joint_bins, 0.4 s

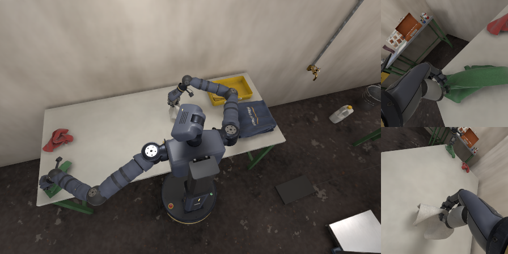R joints 83 28 -78 94 107 -70 -38, 484 4 984, -1 0 -100, -18 98 0, 5, tips 17 39 123, 21 58 125, 5 59 125, -13 54 121, -28 56 109. L joints 98 118 -110 71 63 -44 45, 164 868 876, 2 5 -100, -21 -98 -5, 3, tips 16 -41 122, 21 -60 126, 4 -58 125, -13 -54 122, -28 -56 109. Torso joints 663. Base. Camera -368 184 2170, 47 -18 -87, -28 -96 5

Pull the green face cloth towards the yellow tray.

128 128 128 128 128 128 128 1 128 128 128 128 128 128 128 128 128 128 128 128 128 128 128 124 135 159 153 120 99 125 0 128 128 128 128 128 128 128 128 128 128 129 128 128 128 128 129 128 128 128
